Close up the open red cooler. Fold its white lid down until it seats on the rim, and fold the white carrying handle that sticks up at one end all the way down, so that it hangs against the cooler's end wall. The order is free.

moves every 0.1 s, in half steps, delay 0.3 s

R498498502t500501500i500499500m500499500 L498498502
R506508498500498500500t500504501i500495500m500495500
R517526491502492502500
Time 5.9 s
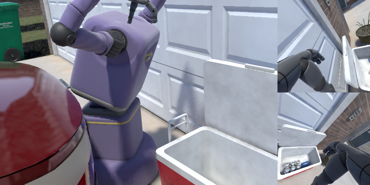C521 R500536535500600501596501474083t517489604i526592607m507592607e424539515 L568510617500600500403500526083t517511604i526408607m507408607e543505688

R533550485504486504500t500508501i500495500m500495500
R543570482506482505500t500507501i500495500m500495500
R545576490506480505500t500506500i500495500m500495500e546560468
R542574503504478506500t500505500i500495500m500495500e513526491
R537572509505478508500t500504500i500495500m500495500e500508498
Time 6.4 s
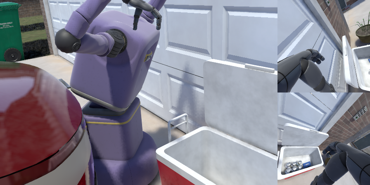C521 R505544532497600504598503481076t517495605i526587607m507587607e428544510 L568510617500600501403500526083t517511604i526408607m507408607e543505687

R539582515505478508500t500505500i500495500m500495500
R544588522505476508500t500505500i500495500m500495500
R543590531505474510500t500505500i500495500m500495500
R539588535505474510500t500505500i500495500m500495500
R535588541505474508500t500504500i500495500m500495500
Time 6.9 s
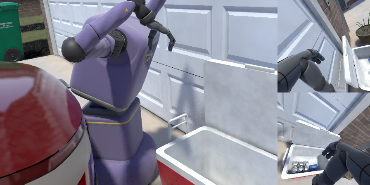C521 R517567534489599507599511502061t517503606i526579607m507579607e434553506 L568510617500600500403500526083t517511604i526408607m507408607e543505688

R536586545505474508500t500504500i500495500m500495500
R534584547505476510500t500504500i500495500m500495500
R532584550503476510500t500504500i500495500m500495500
R530584552501476510500t500504500i500495500m500495500e575572506
R528584554503476508500t500499500i500495500m500495500
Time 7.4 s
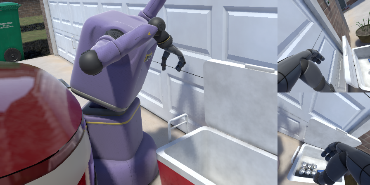C521 R527592544478597508594519527047t517509606i526572607m507572607e449564502 L568510617500600501403500526083t517511604i526408607m507408607e543505687

R529582556503476508500i500495500m500495500
R527584558501476508500i500495500m500495500
R527584558501476508500i500495500m500495500
R525582558501476508500i500495500m500495500
R523582558499478508500i500495500m500495500
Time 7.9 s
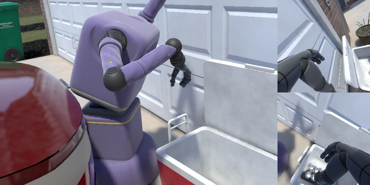C521 R535616559468595505583526549038t517511606i526565607m507565607e468584504 L568510617500600500403500526083t517511604i526408607m507408607e543505688

R521584558499480508500i500495500m500495500
R521584558499480508500i500495500m500495500
R519584557499480508500i500495500m500495500
R516584551500482506500i500495500m500495500
R512582543500486504500i500495500m500495500
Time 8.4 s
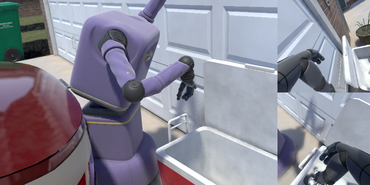C521 R542640574460592497568532565032t517510606i526557607m507557607e484601514 L568510617500600501403500526083t517511604i526408607m507408607e543505688

R506568530498490502500i500495500m500495500
R503548516i500495500m500495500
R500522506500498500500i500495500m500495500
R500504502t500504500
Rt500513499i500495498m500498499
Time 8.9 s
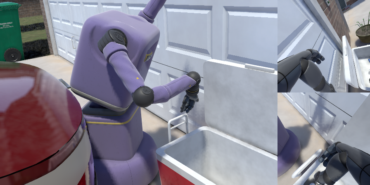C521 R545661585456589490557536574024t517510606i526550607m507550607e493612527 L568510617500600501403500526083t517511604i526408607m507408607e543505688

Rt500510500i500498500m500498500
Rt500509500
Rt500506500
R498494500t500507500
R498492502t500506500
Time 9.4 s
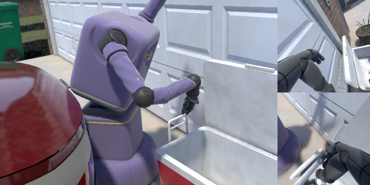C521 R545663586456589490557536574010t517519605i526545606m507545606e493613528 L568510617500600500403500526083t517511604i526408607m507408607e543505688

Rt500506500
Rt500506500
R498498500t500505500
Rt500505500
R496510500500504498500t500505500
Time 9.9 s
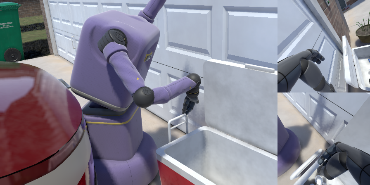C521 R545663586456589490557536574001t517527606i526544607m507544607e493613528 L568510617500600500403500526083t517511604i526408607m507408607e543505688

R492530499498512494500t499505500
R490550497495518488500t500507498i500495498m500497499e474514496
R490562497493524485500t502517493i500488494m500493497
R485550507493524487500t503525487i500482489m500490495
R476526526493520491500t502517492i500488493m500494497
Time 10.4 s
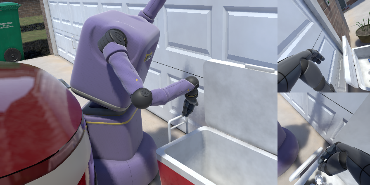C521 R544668585458590491562535570000t517534606i526545607m507545607e491614528 L568510617500600500403500526083t517511604i526408607m507408607e543505688

R467506543495514492500t501508496i500494496m500497498
R459496558498508494500t500500499i500500499m500501500
R453500564496506494500t500499500i500501500
R451508564493510493500m500501501
R453518562491514491500
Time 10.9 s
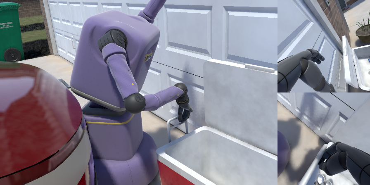C521 R538677592466594493577532556000t517537604i526542606m507542606e483620529 L568510617500600500403500526083t517511604i526408607m507408607e543505688

R457528562491516489500
R459538558489518489500
R462546551489520489500i500499499
R466554545489520487500t499501499
R471562540487518487500i500498499e476530554
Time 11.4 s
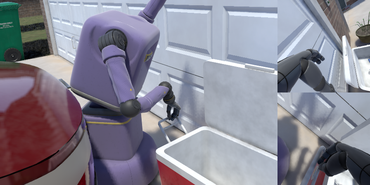C521 R526682609473596490585528544000t517535605i526544606m507544606e477629538 L568510617500600500403500526083t517511604i526408607m507408607e543505687

R477568532489514491500
R484570523491510493500m500499500
R487574515494508495500
R493576509
R500576498496498494500
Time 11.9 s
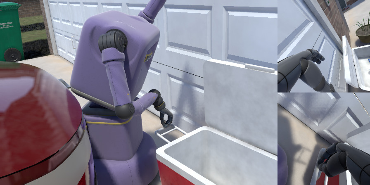C521 R519699619480597484593523527000t516535604i526543606m507543606e469638553 L568510617500600500403500526083t517511604i526408607m507408607e543505687

R505574490493496487500e506504524
R509568485490494481500
R512560479490492479500
R514552477488490477500
R518546472488490477500
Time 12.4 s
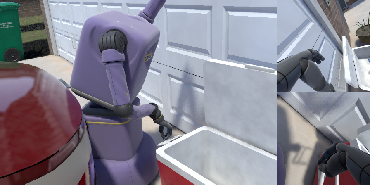C521 R518720620488597479595517525000t516534604i526543606m507543606e467641562 L568510617500600500403500526083t517511604i526408607m507408607e543505687

R521540468490490479500
R523536464490490479500
R525530464490492481500
R523524466493494487500
R522518470495494490500
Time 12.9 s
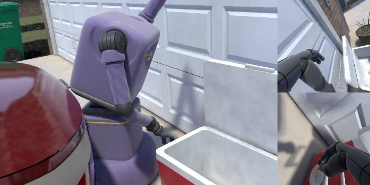C521 R524734612510594469594501533000t516534604i526543606m507543606e468641568 L568510617500600500403500526083t517511604i526408607m507408607e543505687

R518512474
R514506481
R511502485500500498500
R507500489
R505500490t500502500
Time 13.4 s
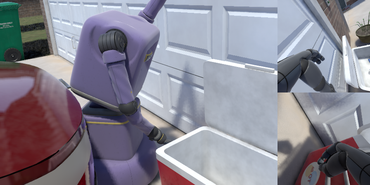C521 R530740604521591465592493538000t516534604i526543606m507543606e472641571 L568510617500600500403500526083t517511604i526408607m507408607e543505687

hold
Rm500502501
hold
R500494496502500502500
R494486504510498503500
R490470519519494507500e492494452
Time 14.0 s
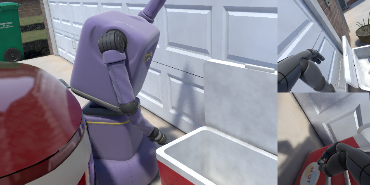C521 R531740603522591466592492539000t516534605i526542606m507542606e473641571 L568510617500600500403500526083t517511604i526408607m507408607e543505687

R485450533527492510500e491490437
R493428537529490512500i500498499e494484426
R501410532529490512500e504476421
R510400525529490510500e518468422
R515394517525492510500e528464427
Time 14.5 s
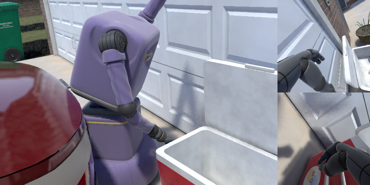C521 R529734607519596478591492541000t517534605i526543606m507543606e471640562 L568510617500600500403500526083t517511604i526408607m507408607e543505687

R519392508521494510500e535460433
R522394502519494508500e539456439
R526394496515494507500e540452445
R527396490512496505500e540448449
R529398484510498505500
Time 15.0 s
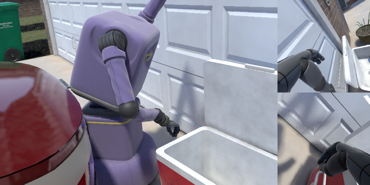C521 R531708613509600503588490546000t517534605i526543606m507543606e476631541 L568510617500600500403500526083t517511604i526408607m507408607e543505687

R530398477508498503500
R530400473506498503500
R530402469504498502500
R530400469502502502500e527438462
R526400472500508502500e523440468
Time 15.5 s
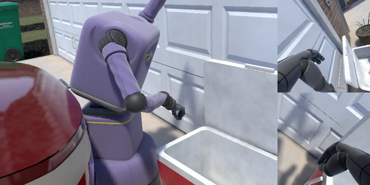C521 R539680610504599515587489548000t517534605i526543606m507543606e485617527 L568510617500600500403500526083t517511604i526408607m507408607e543505688

R526400476500512502500m500499500e520448476
R529398482500514502500e521454482
R533398485500516502500e527456490
R537400487500516502500e532456493
R543402486500518502500e536456499
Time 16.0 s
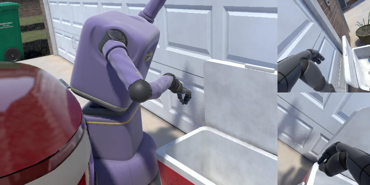C521 R547654602503599516589490544000t517534605i526543606m507543606e490602517 L568510617500600500403500526083t517511604i526408607m507408607e543505688

R547404488502518502500e538456503
R550406492502518502500e541456509
R554408494500518502500
R558408497500518502500
R562412497502520502500
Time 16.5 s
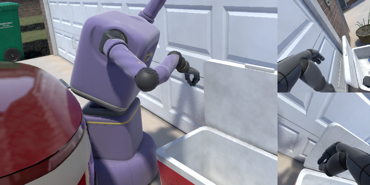C521 R558627597504599517595492529000t517534605i526543606m507543606e499589516 L568510617500600500403500526083t517511604i526408607m507408607e543505687

R568418500502520502500
R573422504500518502500
R579430510500518502500e554458546
R586440515502518500500e555462554
R588460525502516500500e553474564
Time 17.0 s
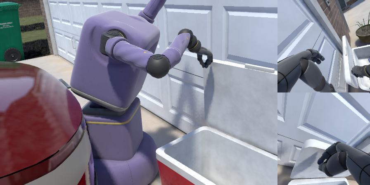C521 R575604596504598517599494511000t517534605i526543606m507543606e511578522 L568510617500600501403500526083t517511604i526408607m507408607e543505688

R589482533500512500500e552484572
R575500534500508500500
R553514530
R530514518500502498500
R509506507
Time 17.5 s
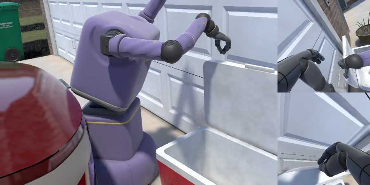C521 R599591601505598517600496496000t517534605i526543606m507543606e526569537 L568510617500600500403500526083t517511604i526408607m507408607e543505688

hold
hold
hold
hold
hold
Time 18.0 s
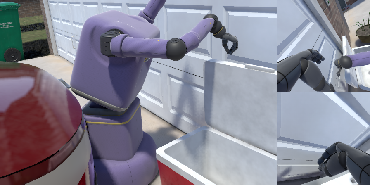C521 R607594605506598517600495494000t517534605i526543606m507543606e530569544 L568510617500600500403500526083t517511604i526408607m507408607e543505688

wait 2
R507520507
R513542511
R507556507
R496558498
R475548484
R457534469e472520456
